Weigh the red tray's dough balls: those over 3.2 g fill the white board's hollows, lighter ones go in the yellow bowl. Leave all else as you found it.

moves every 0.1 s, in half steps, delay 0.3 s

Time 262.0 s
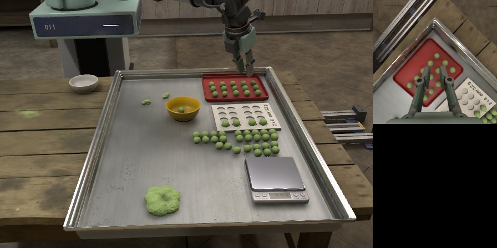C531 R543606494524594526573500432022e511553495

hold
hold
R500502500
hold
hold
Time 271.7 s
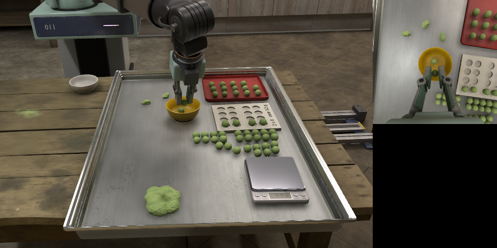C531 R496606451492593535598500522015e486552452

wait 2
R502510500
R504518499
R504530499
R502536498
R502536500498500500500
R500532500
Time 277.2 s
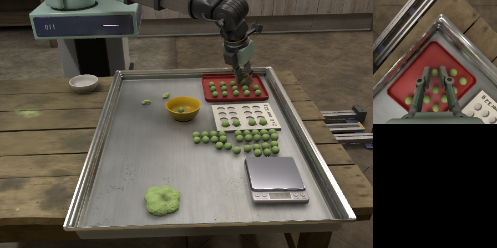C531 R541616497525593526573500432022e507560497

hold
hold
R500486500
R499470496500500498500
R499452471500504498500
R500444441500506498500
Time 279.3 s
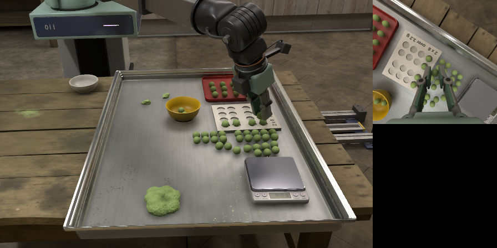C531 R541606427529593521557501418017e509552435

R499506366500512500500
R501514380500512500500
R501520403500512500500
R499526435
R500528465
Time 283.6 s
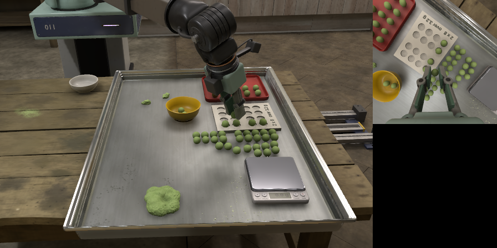C531 R524606439527593524567500425017e495552446

R493514519502488500500
hold
hold
hold
hold
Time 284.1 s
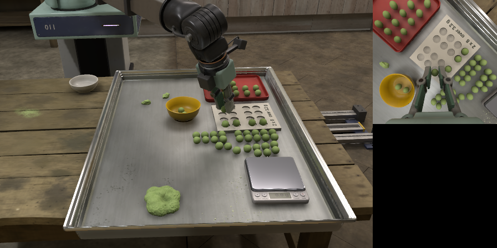C531 R521609447524593527574500432017e493555452

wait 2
R502510500
R502520500
R502528500
R500530500
R500524500
R500518500498500500500
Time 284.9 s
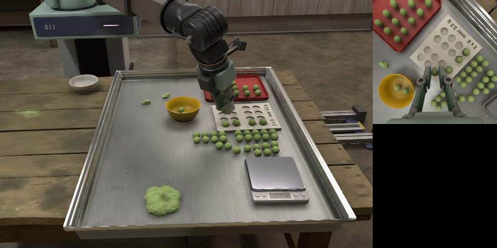C531 R521611447524593527574500433017e493557452

hold
R500506500498500500505
R500502500
hold
hold
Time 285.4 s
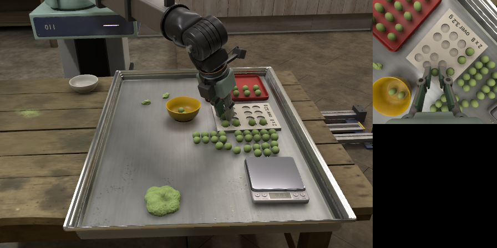C531 R521615447524593526574500433017e493560452

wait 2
R500486500
R501470504502500500500
R507456532
R515454566
R523464601
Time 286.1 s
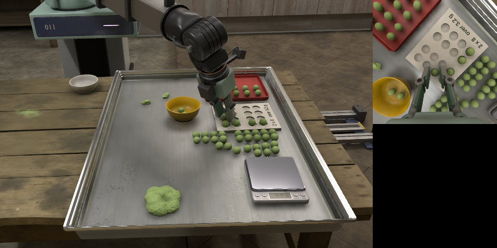C531 R521615447524593526574500433022e493560452

R527478621
R529490633500502500500
R529496637
R529500637
R529502633
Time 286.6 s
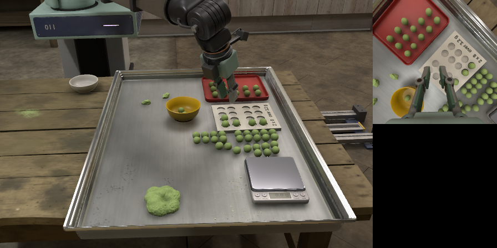C531 R525607463524593527574500433022e496553469

R526508618
R521514597
R514518568500502500500
R511520543
R504516521
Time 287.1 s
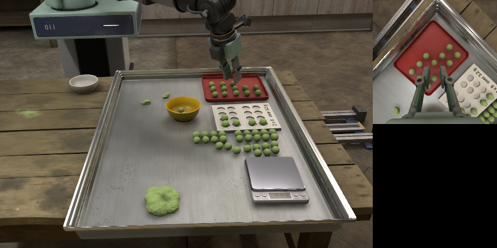C531 R530607487524593526573500432022e498553489

R502510511
hold
hold
hold
hold
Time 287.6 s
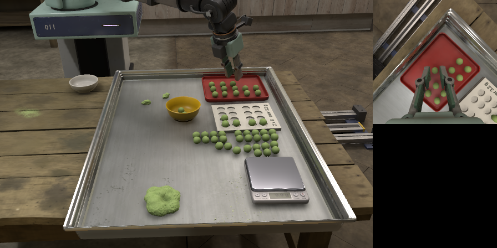C531 R532610496524594526573500431022e499556498

hold
R500508500
R500516500500500498500
R500524500
R500524500
R500520500
R500514500
hold
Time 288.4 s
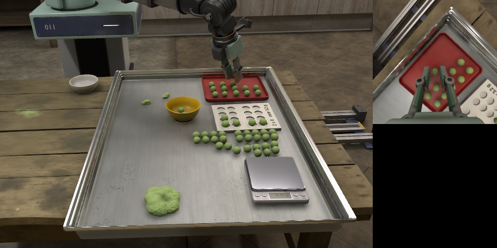C531 R533613496525593526573500431022e499558498

hold
hold
R502502500500500500493
hold
hold
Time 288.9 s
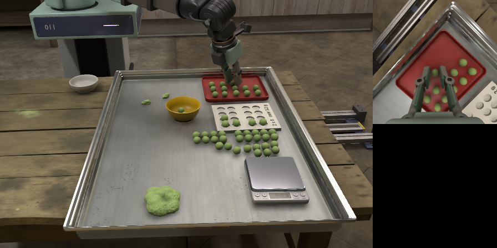C531 R533615496525593526573500431022e499560498

R500500500
hold
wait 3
R500484500
R501468496
R501452472500504502500
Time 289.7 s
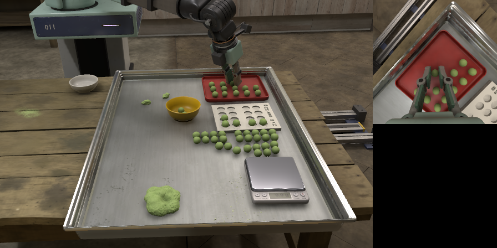C531 R533616497525593526573500431017e499560498

R505446440500508502500
R507456404500510500500
R509472380500512500500
R510486366500512500500
R512494362500512500500
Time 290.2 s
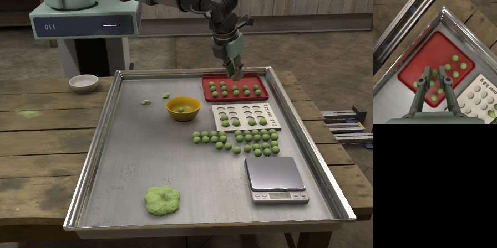C531 R533607489525593525570500429017e500553491

R511500360500512500500
R511500360500512500500
R511502358500512500500
R511500358500512500500
R511500358500512500500
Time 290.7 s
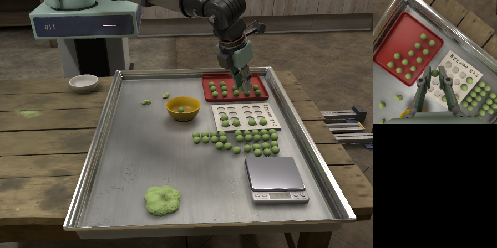C531 R535606461528593523564500423017e503552467

R511500360500512500500
R511500360498512500500
R511502360498512500500
R511500358498512500500
R511502358500512500500
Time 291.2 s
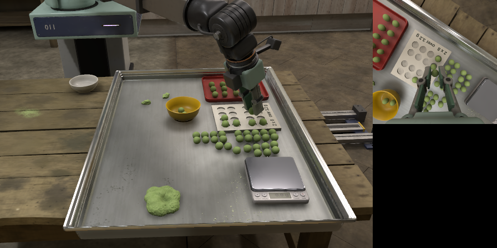C531 R537606436529593522559501419017e505552446

R511502360500512500500
R510506366500512500500
R509512382500510500500
R507520404498510500500
R505526436
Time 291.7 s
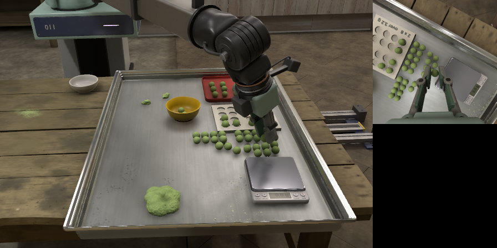C531 R539606405531593519551501414017e508552415

R502530466
R500524486500502500500
R501516496500502500505
hold
R500502500
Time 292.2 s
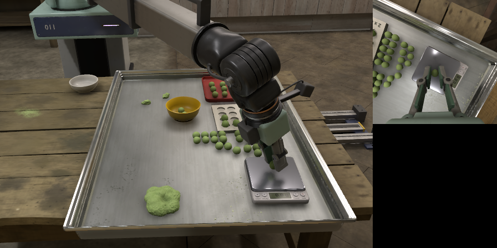C531 R540611392532593517547500412017e509557403

hold
hold
hold
hold
R500500500500500502500
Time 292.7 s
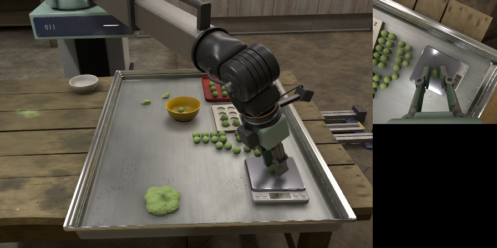C531 R540612392532593517547500411022e509558403

hold
hold
hold
hold
hold
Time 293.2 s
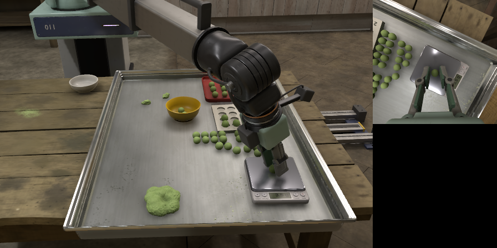C531 R540612392531593517547500411022e509557403

R500502500500500500493
hold
hold
R500500500
hold
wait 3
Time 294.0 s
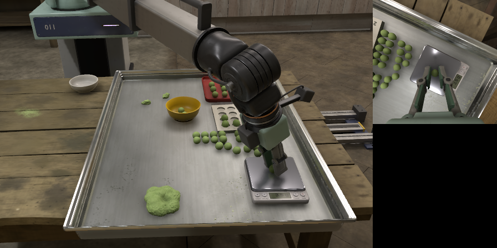C531 R540612392531593517547500411017e509558403

R499486504498500498500
R498472514498498498500
R490464547498492498500
R481466584500486500500
R473478617500482500500
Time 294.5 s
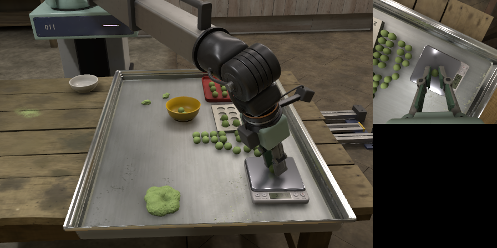C531 R540611392532593517547500412017e509556404

R470488635500480500500
R466496644500480500500
R466500646500480500500
R466502644502480500500
R469504641502480500500
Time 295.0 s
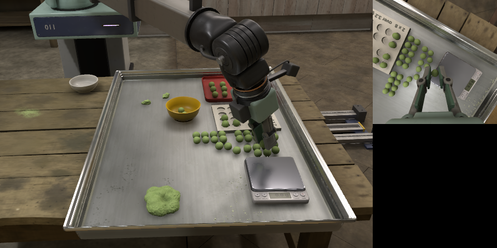C531 R537606408531593519554499416017e506552418

R469506627502478500500
R475512609500478500500
R482516578500478500500
R489520549500480500500
R494514525
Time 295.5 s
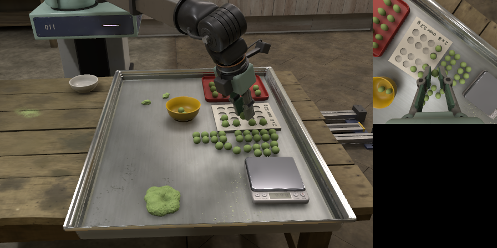C531 R530606439527593523567499425017e499553447

hold
R499502504
hold
hold
hold
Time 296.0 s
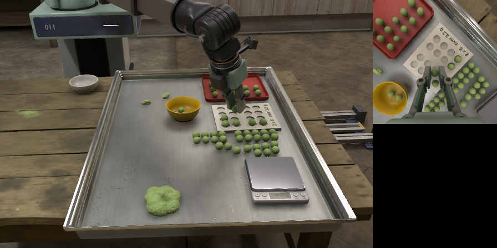C531 R528609447525593526574499432017e498555452

hold
R500510500
R500520500502500502500
R500528500
R500528500
R500524500
R500518500
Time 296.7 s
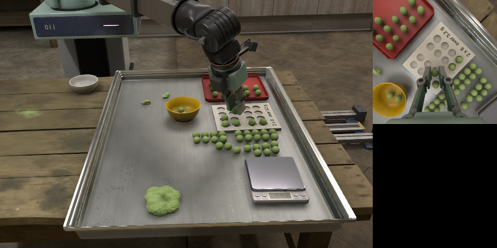C531 R528612447524593527574500433017e499557452

hold
R500504500498500500505
R500502500
hold
hold
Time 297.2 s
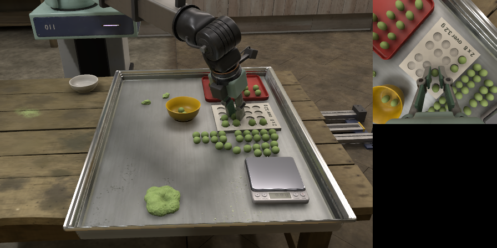C531 R528615447524593527574500433017e499560452

hold
hold
hold
hold
R500486500
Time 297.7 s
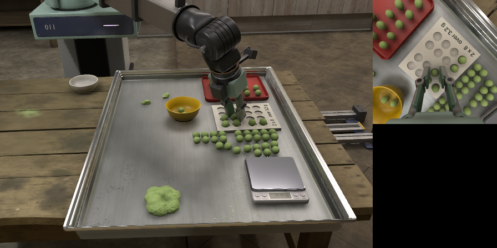C531 R528615447524594526574500433022e499560452

R499472504502498500500
R499458530
R495454562502500500500
R493462596
R491474618
R491488632
R490496636
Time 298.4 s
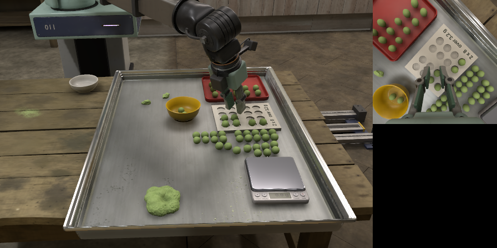C531 R528609453524593527574500433022e498554459

R490500636500502498500
R491504630
R492508616
R493514596
R494518566
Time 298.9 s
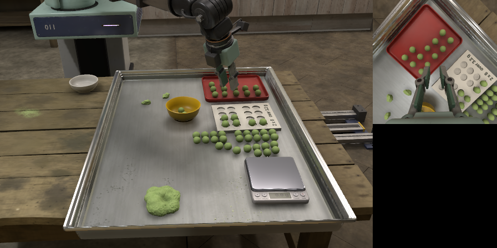C531 R526607479524593526574500432022e494553485

R497520542
hold
hold
R499504504
R500502502
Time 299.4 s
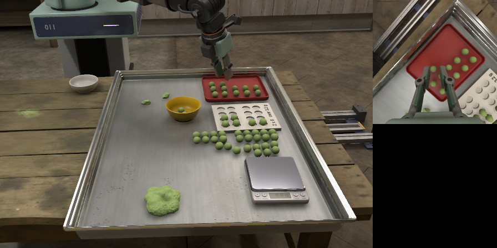C531 R525609495525593526573500432022e492555496

hold
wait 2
R500508500500502502500
R500516500
R500524500
R500524500
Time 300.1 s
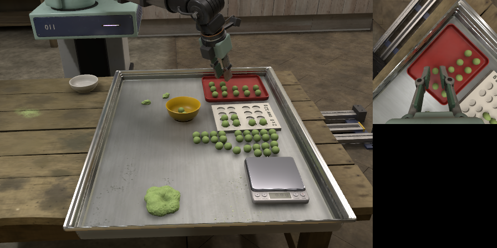C531 R525611496525593527573500432022e492556497

R500520500
R500514500
hold
R500504500
hold
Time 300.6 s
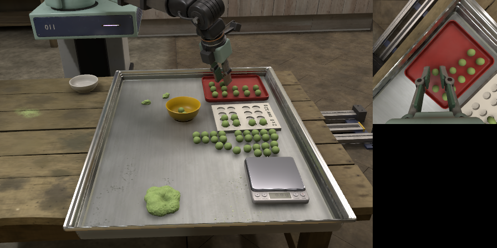C531 R525614496524593526573501431022e492559497

R500502500500500500493
hold
hold
hold
hold
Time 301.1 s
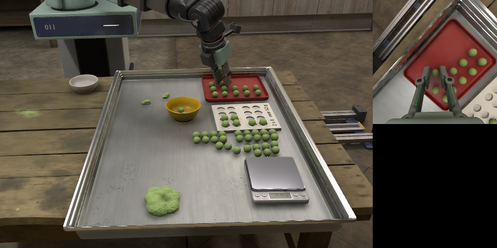C531 R525616496524593526573500431020e492560497

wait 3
R500484500
R501468494
R503452470498504500500
R508446441498506500500
R514456407500510500500
R519472381500510500500
